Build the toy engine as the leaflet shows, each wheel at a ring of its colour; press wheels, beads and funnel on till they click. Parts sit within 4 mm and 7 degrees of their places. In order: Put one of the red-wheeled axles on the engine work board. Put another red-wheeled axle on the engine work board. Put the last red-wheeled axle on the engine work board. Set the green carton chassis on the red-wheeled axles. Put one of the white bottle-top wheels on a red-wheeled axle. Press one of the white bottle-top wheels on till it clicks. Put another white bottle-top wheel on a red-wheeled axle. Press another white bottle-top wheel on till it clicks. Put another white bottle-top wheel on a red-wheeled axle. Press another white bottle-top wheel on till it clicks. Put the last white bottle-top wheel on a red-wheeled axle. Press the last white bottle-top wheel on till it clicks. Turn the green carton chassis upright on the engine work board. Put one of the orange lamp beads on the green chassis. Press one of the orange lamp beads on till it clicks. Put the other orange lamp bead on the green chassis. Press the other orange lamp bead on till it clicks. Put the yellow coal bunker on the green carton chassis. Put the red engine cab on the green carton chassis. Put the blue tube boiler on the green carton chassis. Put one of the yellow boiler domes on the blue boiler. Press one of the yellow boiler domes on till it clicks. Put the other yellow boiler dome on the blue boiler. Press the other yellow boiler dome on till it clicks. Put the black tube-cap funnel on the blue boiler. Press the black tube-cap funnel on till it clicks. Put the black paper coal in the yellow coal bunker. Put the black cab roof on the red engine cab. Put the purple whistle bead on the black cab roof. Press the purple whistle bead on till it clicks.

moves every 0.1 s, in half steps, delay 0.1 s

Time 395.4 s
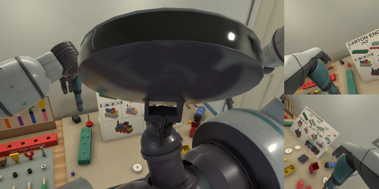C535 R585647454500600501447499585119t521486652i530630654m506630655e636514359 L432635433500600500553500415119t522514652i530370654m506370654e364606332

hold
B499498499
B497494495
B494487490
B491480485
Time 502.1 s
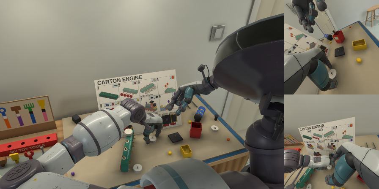C535 R538657447443568454472536589035t522520653i521596655m509554593e686634417 L515703447500600500430500429026t521474653i522409655m509446593e418652346

Lt500496500i501506500
Lt500496500i501507500
Lt500496500
Lt500501500i500501500
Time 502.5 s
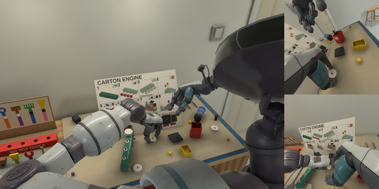C535 R538657447443568455472536589035t522520653i521596655m509554593e686634417 L515703447500600500430500429020t521470653i523415655m509446593e418652346

Lt500497499i500504499m500500499
Lt501493498i501508498m500501496
Li501507498
R498498501 L500498500t500492499i501507499m500500496
R494492506498502504500 L498488501499500498500m500500496
R486484512496506509500 L493474504500500496500m500500496
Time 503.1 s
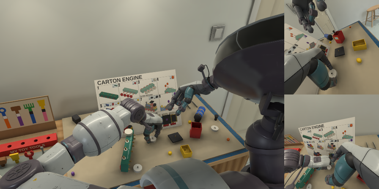C535 R538657447442568454472536589035t522520653i521596655m509554593e686635417 L515702447500600500430500429018t521470653i523416655m509446588e418652346

R474472524494508513500 L484454512504500486500m500500496
R463458532489512518500 L476434518506500478500e478480478
R452446541488514523500e471506519 L463420523508500470500t501493499m500500496
R443438546486518528500e465510520 L456414527509500463500
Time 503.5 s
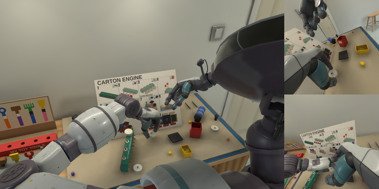C535 R533651452434560455474538589035t522520653i521596655m509554593e683636419 L512693449509600502430508429018t521469653i523416655m509446584e416649343

R439432551486520531500e462514522 L454416528508500461500m500500497
R437434552484520532500 L455416530508502461500m500499498
R438434553484520532500 L456414532510502460500
R438434553484520532500 L456416532510500460500
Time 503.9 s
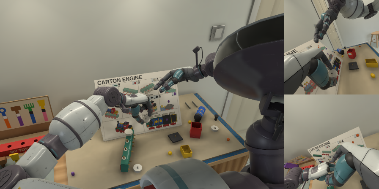C535 R520636463418540459476542588035t522520653i521596655m509554593e675638424 L504675455535593508435530430018t521469653i523416655m509446580e412648337

R437434552484520532500 L457416529510500460500m500499499
R436432550484520532500 L457418529510500460500
R435434548484520532500 L458418531510500460500e517528506
R434436546485520529500 L459418533508500461500
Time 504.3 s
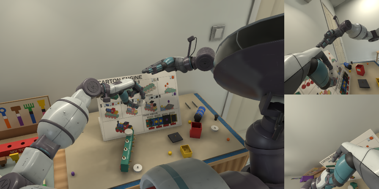C535 R505619475406512469478548585035t522520653i521596655m509554593e658645430 L495653462562577515449555434019t521469653i523416655m509444579e414655336

R439446539487518526500 L458418531508500461500
R447456528491514521500e440516516 L459420530510502460500
R459470516493510516500e453512511 L459420530510500460500
R471480510496508509500e465510506 L462420531510500460500
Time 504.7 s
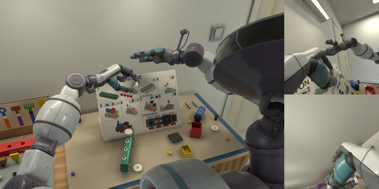C535 R493607483403493479478551583035t522520653i521596655m509554593e646648433 L487635469581555519466571438019t521469653i523416655m509444579e420661341

R484492504e479506503 L462418531510500460500
R491498500e489504501 L465422531511502462500
Re498500501 L465424531509502463500e548526549
L468430529508500466500e555530549
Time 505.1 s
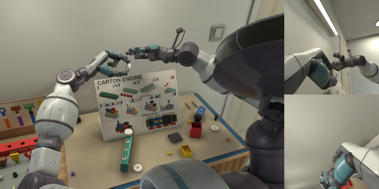C535 R489605484402490481479552583035t522520653i521596655m509554593e643648434 L479616476593530521487582444019t521469653i523416655m509444579e428665350

L476446523505500472500e548524540
L486464515504500479500e540518530
L492482507e529516518
Le520514511
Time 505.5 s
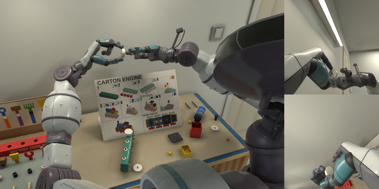C535 R489605484402490481479552583035t522520653i521596655m509554593e643648434 L475605480597512522502585447019t521469653i523416655m509444579e437669356

L500500500
R500500500
hold
hold
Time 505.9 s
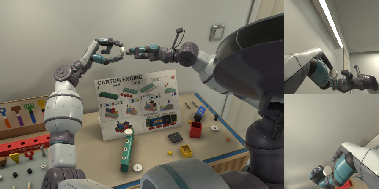C535 R489605484402490481479552583035t522520653i521596655m509554593e643648434 L475605480597511522502585447019t521469653i523416655m509444579e438670357

R496498498
R491498496497498499500
R483496494
R475498493
R475498493
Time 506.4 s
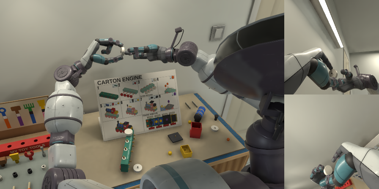C535 R487605484402490481478553582035t522520653i521596655m509554593e641648434 L475605480597512522502585447019t521469653i523416655m509444579e438670357

R478498494
R485496497
R492498498
R497498499
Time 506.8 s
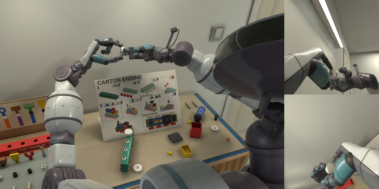C535 R483605483402490481478553582035t522520653i521596655m509554593e637648435 L475605480597512522502585447019t521469653i523416655m509444579e438670357

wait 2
Rt500504500i500496500
Rt500505500i501495500
Rt500505500
Rt500504500i501495500
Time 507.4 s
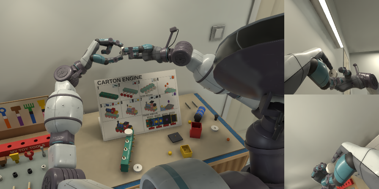C535 R482605483402490481478553582030t522523653i522592655m509554593e636648435 L475605480597512522502585447019t521469653i523416655m509444579e438670357

Rt500504500i500495500
Ri500495500
Rt499504500i500495500
Rt499504500i500495500
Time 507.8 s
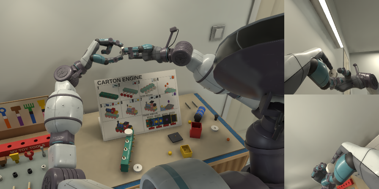C535 R482605483402490481478553582023t522527653i522588655m509554593e637648435 L475605480597512522502585447019t521469653i523416655m509444579e438670357

Rt500504500i501495500
Rt500505500i500501500
Rt500503499i500497499
Rt501506498i501493498m500500497
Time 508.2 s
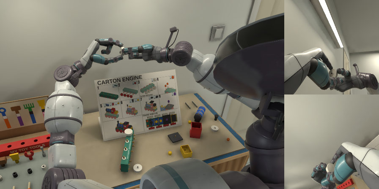C535 R483605483402490481478553582019t521530654i523586655m509554593e637648435 L475605480597512522502585447019t521469653i523416655m509444579e438670357

Ri501491498m500499496
hold
R500500500m500500496
Rt500506499i501493499m500500496
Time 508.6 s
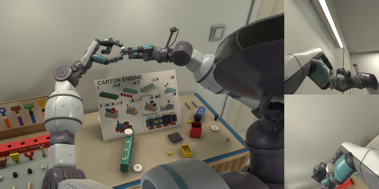C535 R482605483402490481478553582018t522530653i523584654m509554589e636648435 L475605480597512522502585447019t522469653i523416655m509444579e438670357

Rm500500496
Rm500500496 Lt501497499i501504499
Lt501500500i500501500
Rm500500496 Lt500501500i500499500
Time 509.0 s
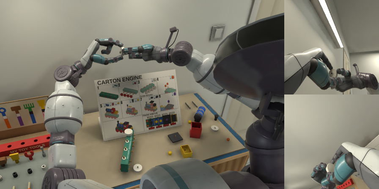C535 R482605483402490481478553582018t521530653i523584655m509554584e636648435 L475605480597512522502585447019t522469653i523416655m509444579e438670357

hold
Rm500501497 Lt500501500i500499500
Lt500501500i500499500
Lt500505500i499494500m500500501
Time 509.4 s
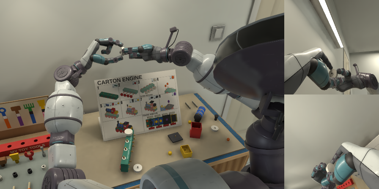C535 R482605483402490481478553582018t521530653i523584655m509554580e636648435 L475605480597512522502585447021t522471653i523414655m509444579e438670357

Rm500501499 Lt500508500i499491500m500501506
Lt500508500i499491499m500500507
Li499495499m500500507
Lt500502500m500500507
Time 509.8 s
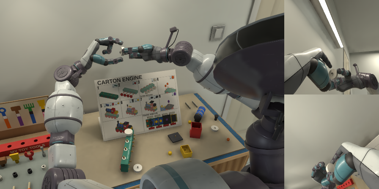C535 R482605482402490481478553582019t521530653i523584655m509556579e636648435 L475605480597512522502585447034t522479653i522405655m509445586e438670357

Lm500501506
R502502499502500499500 L496500500m500501505
R506504499503498498500 L485498497
R510510494503498494500 L471500489499500503500
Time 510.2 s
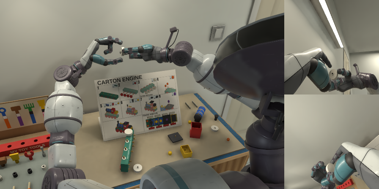C535 R483605482402491480479552583019t521530653i523584655m509556579e637648435 L474605480597512522502585447034t522480653i521404654m509446592e438670357

R511518487507496489500 L456508479498498508500
R509528474512492484500 L447520468494496517500
R508536466515490478500 L444534458492496527500e441474444
R504542459519488473500e522470506 L445544451489494534500e433466435
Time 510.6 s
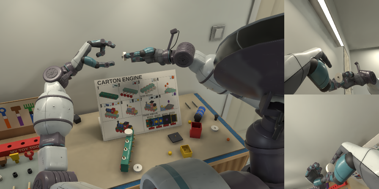C535 R485610479403501476480549585019t521530653i523584655m509556579e640647435 L465608475595521523496583444034t522480653i521404654m509446593e432668352

R501546453522488469500 L445550448488494536500e434466429
R500550452522488469500 L445552448487494537500e439464429
R499550450521486468500 L445552448488494539500e444462430
R498548453522486467500 L447552447488494539500e450460432
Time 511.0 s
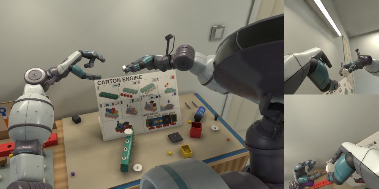C535 R485621468408526471482540590019t521530653i523584655m509556579e644641436 L452620464585546525478574437034t522480653i521404654m509446593e419661338

R497548451523486468500 L447552447487494537500e455460433
R497550451522486469500 L448552449488494536500e459462436
R497550451521486468500 L450550452488494536500
R496550449521486468500 L458544459490496531500
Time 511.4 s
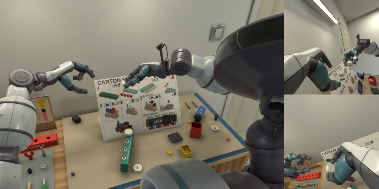C535 R485633458420551469481529594019t521530653i523584655m509556579e643636438 L440632453568569524463561430034t522480653i521404654m509446593e409653323

R496550449521486468500 L470530471492496523500
R495552450522488469500 L483520482494498515500
R495550450523488468500e464470514
R496552449522486467500
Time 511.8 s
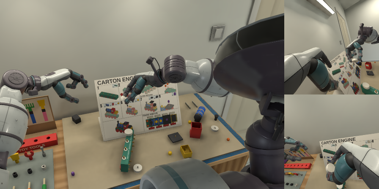C535 R485644447436572472478519596019t521530653i523584655m509556579e638632440 L434639447556580521456551426034t522480653i521404654m509446593e405648315

R496550449521486468500t502506500
R495552447521486468500
R494550446522488469500
R494552448523488468500e439476509
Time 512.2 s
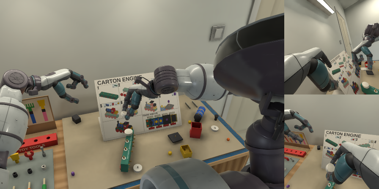C535 R485657435460590481471508596019t522530654i523584655m509556579e626627443 L434639448556580521456551426034t522480653i521404654m509446593e405648315

R494554448522486467500e432472509
R495554447521486468500
R495554447520488470500
R497552454519490473500t500507499
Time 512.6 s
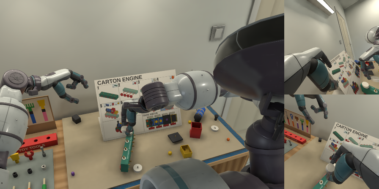C535 R485669425483598493464500593019t522530654i523584655m509556579e612623444 L434639448556580521456551426034t522480653i521404654m509446593e405648315

R496548461516490475500e437490499
R498540471512492481500e450492496
R498530480507496489500e466500496
R499522489503498494500
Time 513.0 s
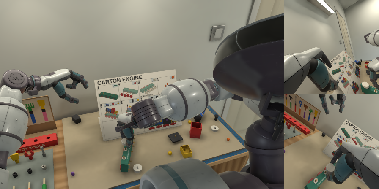C535 R484677419496600501459497591019t522530654i523584655m509556579e603622444 L434639448556580521456551426034t522480653i521404654m509446593e405648315

R500514496
hold
hold
hold
R498504501499500498500
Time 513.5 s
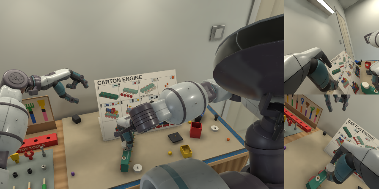C535 R484680418498600502458497591019t522530654i523584655m509556579e600623444 L434639448556580521456551426034t522480653i521404654m509446593e405648315

R497506502496500498500
R496508500
R497506499
R500508500
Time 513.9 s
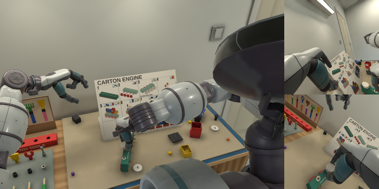C535 R484681418499600500458499591019t522530654i523584655m509556579e600624443 L434639448556580521456551426034t522480653i521404654m509446593e405648315

R500508500
R500510500
R500508500
R501508502
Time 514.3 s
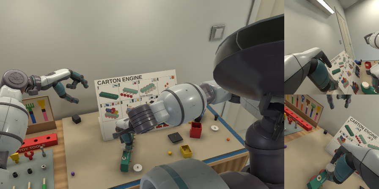C535 R484683418499600500458499591019t522530654i523584655m509556579e600625443 L434639448556580521456551426034t522480653i521404654m509446593e405648315

R501508502
R500506500
Rt499507498
hold
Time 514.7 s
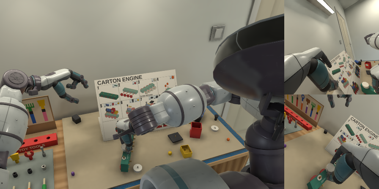C535 R484684418499600500458499591019t522530654i523584655m509556579e600626443 L434639448556580521456551426034t522480653i521404654m509446593e405648315

hold
Rt500503499i500497499
Rt501500501i500499500
Rt501499501i500501500
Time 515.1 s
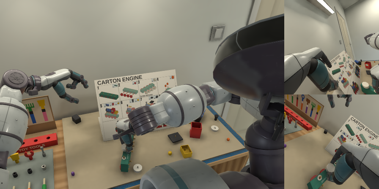C535 R484684418499600500458499591020t521529653i523584655m509556579e600626443 L434639448556580521456551426034t522480653i521404654m509446593e405648315

hold
Rt501499500i500501500
Ri500501500
Rt500497500i499503500
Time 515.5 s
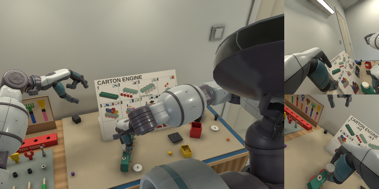C535 R484684418499600500458499591022t522528654i523586655m509556579e600626443 L434639448556580521456551426034t522480653i521404654m509446593e405648315

Ri500503500
Rt500499500m500499505
Rt500500499i500501500m500498509
R500498500m500498509
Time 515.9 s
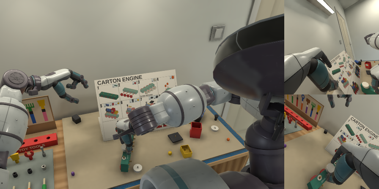C535 R484684418499600500458499591025t522526654i522588655m509555581e600626443 L434639448556580521456551426034t522480653i521404654m509446593e405648315

R500492500m500500508
R502484499m500501505
R501474497m500500503e499480503
R500476496m500500502
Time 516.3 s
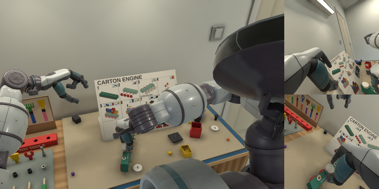C535 R484681418499600500458499591024t522526653i522589655m509554591e600624443 L434639448556580521456551426034t522480653i521404654m509446593e405648315

R499486498
hold
R500500500
hold
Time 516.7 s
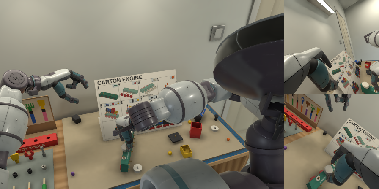C535 R484679418499600500458499591024t522526653i522589655m509554592e600623444 L434639448556580521456551426034t522480653i521404654m509446593e405648315

Rt499503500i500496500
Rt499504500i500495500
Rt500504500i501495500
Rt500504500i501495500
Rt500503500i501495500
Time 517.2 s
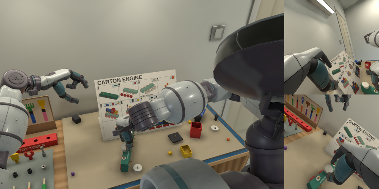C535 R484679418499600500458499591018t521530653i523584655m509554592e600623444 L434639448556580521456551426034t522480653i521404654m509446593e405648315

Rt500503500i500495500
Rt500504500i500495500
Rt500504500i500495500
Rt500504500i501495500
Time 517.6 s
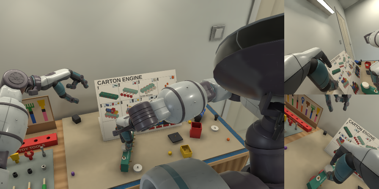C535 R484679418499600500458499591011t522534653i523578655m509554592e600623444 L434639448556580521456551426034t522480653i521404654m509446593e405648315

Rt500504500i501495500
Rt500504500i501495500
Rt500504500i501495500
Rt499504500i500495500
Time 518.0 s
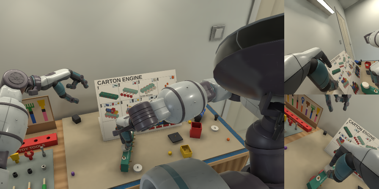C535 R484679418499600500458499591004t522539653i524572655m509554592e600623444 L434639448556580521456551426034t522480653i521404654m509446593e405648315

Rt499504500i500495500
Rt500504500i500495500
Rt500504500
Rt500504500
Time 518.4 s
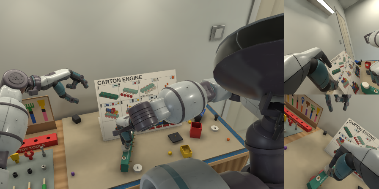C535 R484679418499600500458499591000t521543653i525567655m509554592e600623444 L434639448556580521456551426034t522480653i521404654m509446593e405648315

Rt500504500
Rt500504500
Rt500505500
R500502500t500503500i500499500
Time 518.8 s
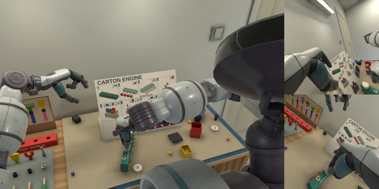C535 R484679418499600500458499591000t521547653i525565655m509554592e600623444 L434639448556580521456551426034t522480653i521404654m509446593e405648315

Rt501506498i501493498m500500499
R500504500t501503499i501495499m500500497
Rm500500496
R500506500m500500496
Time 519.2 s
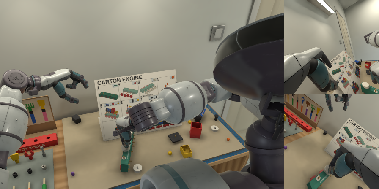C535 R484680418499600500458499591000t521548653i525564655m509554591e600623443 L434639448556580521456551426034t522480653i521404654m509446593e405648315

R500510500t500503499i500499499m500500498
R500514500t500502499i500500499m500500501
R500514500t500504499i500499500
R501520502t501509497i501495498
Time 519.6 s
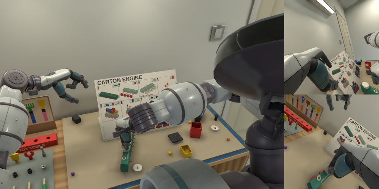C535 R484681417499600500458499591000t521547654i525562654m509554589e600624443 L434639447556580521456551426034t522480653i521404654m509446593e405648315

R501524502t501515495i502489496m500500499
R501530502i502489496m500500497
R499534503t502516495i502487495m500500496
hold
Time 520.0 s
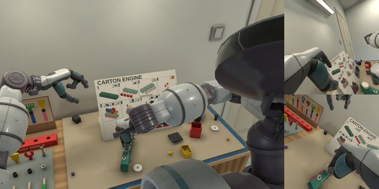C535 R484681417498600500458499591000t521548653i526562654m509554588e600625443 L435638447556580521456551426034t522480653i521404654m509446593e405648315

R500534504i502488496m500501497
R502528503t502514496i502489496
R502518503i502490496e498498501
R502506503t502513496
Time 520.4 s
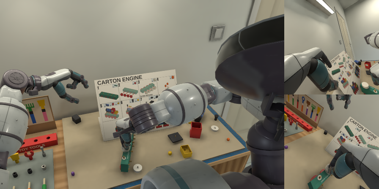C535 R484681417498600500458500591000t521548653i526562654m509555584e600624443 L435639447556580521456551426034t522480653i521404654m509446593e405648315

R499494503t502511497i501492497
R501490502t501511497i500493498m500500501
Ri500494498
R502496499t502510497i501495498
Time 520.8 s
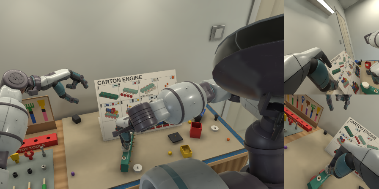C535 R484680418499600500458500591000t521547654i526561654m509555584e600623444 L434639448556580521456551426034t522480653i521404654m509446593e405648315

Rt502516495i502487495
Rt504525490i505476489m500500499
Rt503520492i504480492
Rt502502497i501499498m500499503
Rt501482500i498519501m500500507
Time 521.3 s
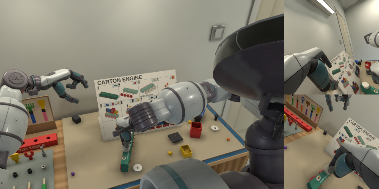C535 R484680418499600500458499591000t520550653i525564655m509555584e600623444 L434639448556580521456551426034t522480653i521404654m509446593e405648315

Rt501475501i498527501m500500508
Rt500478501i497524501
hold
Rt500497500i499503499
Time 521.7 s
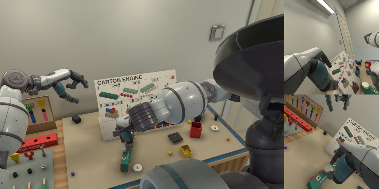C535 R484680418499600500458499591021t521529653i523587656m509555592e600623444 L434639448556580521456551426034t522480653i521404654m509446593e405648315

hold
hold
Ri500499500
R500506500
R500516500
